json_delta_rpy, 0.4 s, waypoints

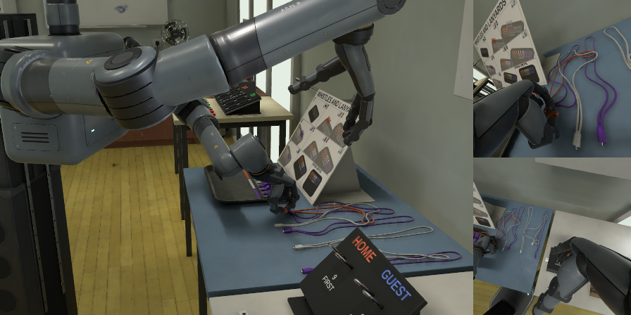R 589 -138 385, -62 24 -75, 78 15 -61, 96, tips 17 -13 122, 29 106 123, 6 107 125, -18 107 121. L 493 246 23, 7 -2 -100, -52 -86 -2, 1, tips 17 -33 107, 25 -55 109, 6 -44 66, -13 -41 59. Base. Camera 597 -975 558, -18 94 -30, 98 18 -1

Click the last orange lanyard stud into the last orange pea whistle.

{"right": {"position": {"x": 0.0, "y": 0.1, "z": -0.2}, "thumb": {"thumb_x": 0.0, "thumb_y": 0.1, "thumb_z": 0.0}, "index": {"index_x": 0.0, "index_y": -0.1, "index_z": 0.0}, "middle": {"middle_x": 0.0, "middle_y": -0.1, "middle_z": 0.0}, "ring": {"ring_x": 0.0, "ring_y": -0.1, "ring_z": 0.0}}, "left": {"position": {"x": -0.1, "y": -0.3, "z": 5.6}, "rotation": {"roll": 0.0, "pitch": 0.2, "yaw": 0.0}, "grip": 0.00, "thumb": {"thumb_x": 0.7, "thumb_y": -3.1, "thumb_z": -1.3}, "index": {"index_x": 0.1, "index_y": 3.2, "index_z": -1.6}, "middle": {"middle_x": 0.0, "middle_y": 0.0, "middle_z": -0.7}, "ring": {"ring_x": 0.0, "ring_y": -0.8, "ring_z": -0.9}}}
